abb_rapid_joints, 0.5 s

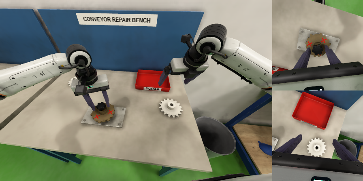R joints 70 53 -55 115 -113 99 55, 509 -260 165, 40 -1 -92, -4 -100 0, 128. L joints 83 31 -81 97 -95 96 -106, 467 118 96, 0 -1 -100, -15 99 -1, 58. Torso joints 385. Base. Head -9 45. Camera 150 -12 497, 70 -10 -71, -15 -99 0
T_ROB_R: MoveAbsJ [69.8,53.4,-54.8,115.2,-113.4,99.0,54.6], vmax, fine, tool0;
T_ROB_R: g_MoveTo 128.0;
T_ROB_L: MoveAbsJ [83.3,30.9,-80.5,97.4,-95.0,96.1,-105.8], vmax, fine, tool0;
T_ROB_L: g_MoveTo 58.4;
Set_torso [385.4];
Set_base [0.0,0.0,0.0];
Set_head [-8.5,45.0];

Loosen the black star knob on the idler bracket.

T_ROB_L: MoveAbsJ [83.8,30.7,-81.2,97.1,-94.6,95.9,-134.0], vmax, fine, tool0;
